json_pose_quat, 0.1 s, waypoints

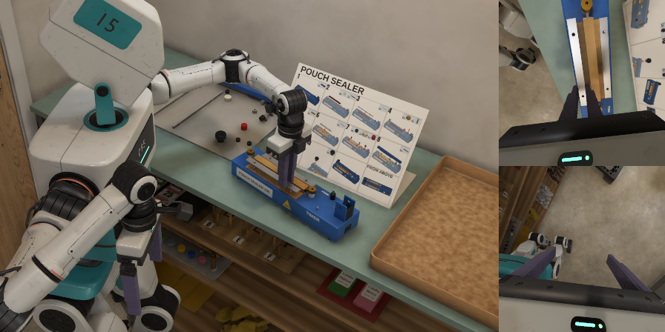R 260 -339 265, 0 0 -100, 0 -100 0, 128. L 474 224 98, 0 0 -100, 56 83 0, 17. Base. Camera 581 -1134 1250, -12 77 -63, 98 18 3
{"right": {"position": [0.260, -0.339, 0.265], "rotation": [0.000, 1.000, 0.000, 0.000], "gripper": 0.128}, "left": {"position": [0.474, 0.224, 0.098], "rotation": [0.001, 0.293, 0.956, 0.002], "gripper": 0.017}, "base": [0.000, 0.000, 0.000]}

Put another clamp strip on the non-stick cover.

{"right": {"position": [0.261, -0.340, 0.265]}, "left": {"position": [0.474, 0.224, 0.095], "rotation": [0.000, 0.291, 0.957, 0.002], "gripper": 0.010}}
